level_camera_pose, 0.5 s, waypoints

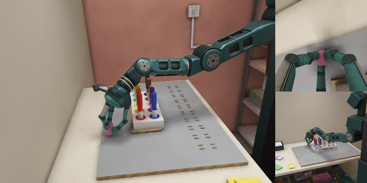R -127 439 678, -35 93 -12, 65 34 68, 14, tips 0 -13 151, 13 7 152, -15 9 152. Camera 498, -2 41 91, 100 6 0
R468610420465593488565534568014t500500500i500500500m500500500

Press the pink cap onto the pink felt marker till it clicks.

R468601420466593487566534568012t500520489i471483477m531483477
